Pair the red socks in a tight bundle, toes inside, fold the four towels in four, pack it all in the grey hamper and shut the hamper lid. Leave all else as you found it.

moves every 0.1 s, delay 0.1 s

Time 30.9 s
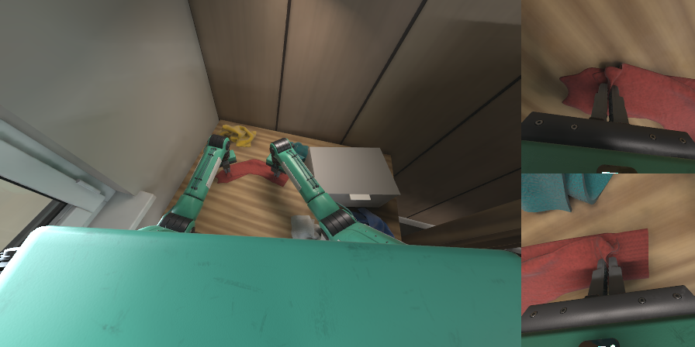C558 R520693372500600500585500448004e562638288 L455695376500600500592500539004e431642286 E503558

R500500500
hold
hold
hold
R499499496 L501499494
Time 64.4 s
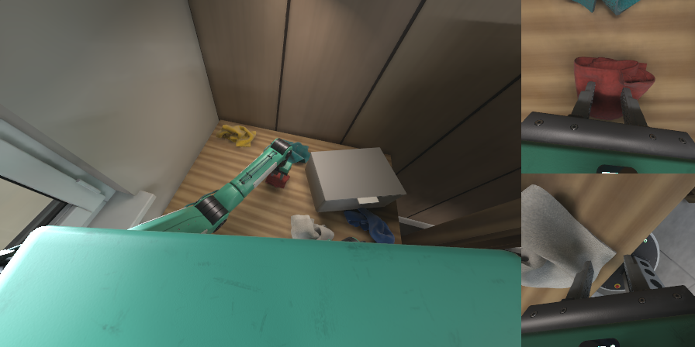C558 R562687271500600500553500415045e599630186 L520692367500600500587500451038e458634297 E503558

L505503494500506500500
L508501491500512500497
L512501487500516500500
L514501484499517500500
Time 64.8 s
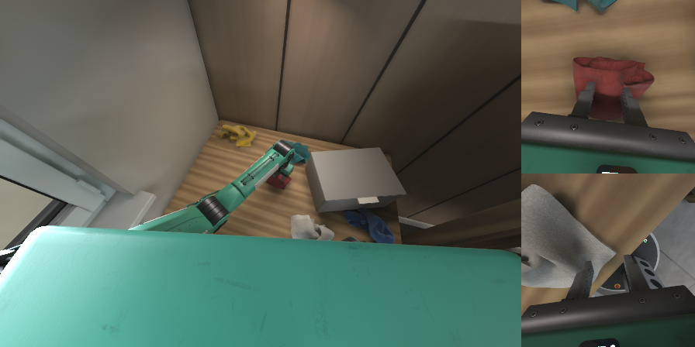C558 R562687271500600500553500415045e600630186 L523692365500600500581501442039e459634297 E503558

L516501481499517500500
L517501480500517500500
L518501479500517499500
L517501480500517499500
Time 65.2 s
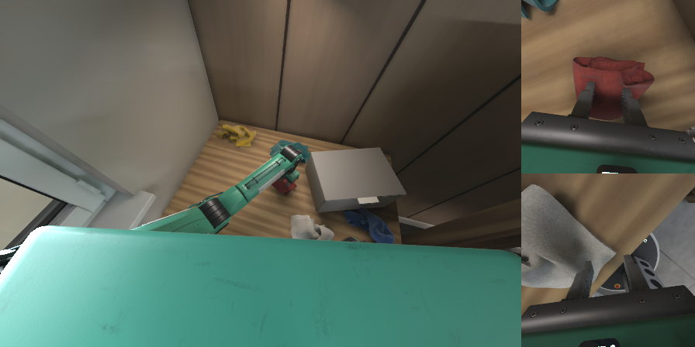C558 R562687271500600500553500415045e600630186 L530692358500600501565501424039e460634296 E503558

L516501481499517500500
L515501481499517500500
L515501481500516500500
L515501481500516500500e503499500
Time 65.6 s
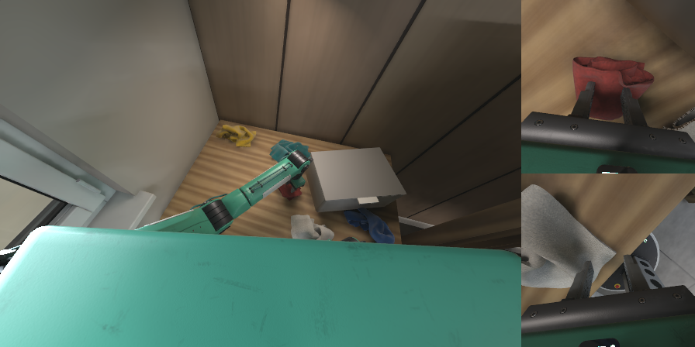C558 R562687271500600500553500415045e599630186 L536692351500600500545500411039e462634295 E503558

L515501481500516500500
L514501482499516500500
L515501481499515500500e503496503
L513501482499514500500e501494508
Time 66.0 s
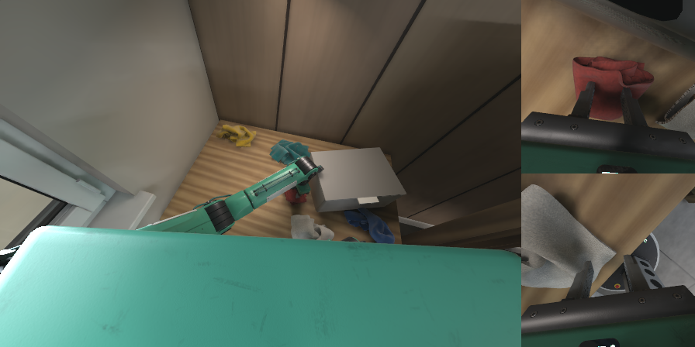C558 R562687271500600500553500415045e600630186 L543692344500600500524500403038e464634295 E503558

L507501488500510500500e499496506
hold
hold
hold
